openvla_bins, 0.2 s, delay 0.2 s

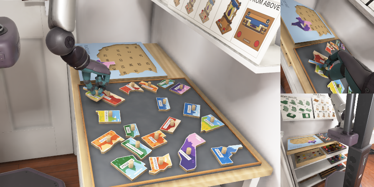R -150 -10 919, -3 85 52, 72 -35 60, 4, tips 15 37 124, 24 54 125, 7 57 125, -10 40 59, -21 40 54. Base. Camera 511, 6 -87 -49

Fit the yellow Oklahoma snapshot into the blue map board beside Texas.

132 113 155 126 148 137 0 128 128 128 128 128 128 128 128 128 127 129 128 128 129 127 128 128 128
